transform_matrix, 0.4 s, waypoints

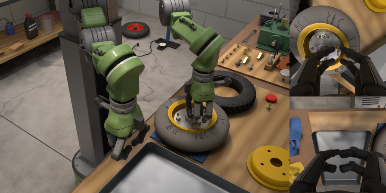R 426 -465 978, 1 0 -100, 1 100 0, 0, tips 0 0 147, 18 11 108, -18 11 108, -18 -11 108. L 488 -188 927, -1 1 -100, 70 -71 -1, 14, tips 19 15 146, 18 -15 146, -18 -14 146, -18 15 146. Base. Camera 770 -876 1566, -45 65 -61, 82 57 0
right matrix: -1.000 0.007 0.006 0.426 0.008 1.000 0.004 -0.465 -0.006 0.004 -1.000 0.978; gripper: 0.000; thumb: 0.000 0.000 0.147; index: 0.018 0.011 0.108; middle: -0.018 0.011 0.108; ring: -0.018 -0.011 0.108
left matrix: 0.711 0.703 -0.005 0.488 0.703 -0.711 0.009 -0.188 0.003 -0.010 -1.000 0.927; gripper: 0.014; thumb: 0.019 0.015 0.146; index: 0.018 -0.015 0.146; middle: -0.018 -0.014 0.146; ring: -0.018 0.015 0.146
base: 0.000 0.000 0.000

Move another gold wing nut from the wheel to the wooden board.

right matrix: -1.000 0.007 0.006 0.426 0.007 1.000 0.004 -0.465 -0.006 0.004 -1.000 0.977; middle: -0.018 0.012 0.109; ring: -0.018 -0.012 0.108
left matrix: 0.715 0.700 -0.002 0.488 0.700 -0.715 0.001 -0.187 0.000 -0.002 -1.000 0.904; gripper: 0.013; index: 0.018 -0.014 0.146
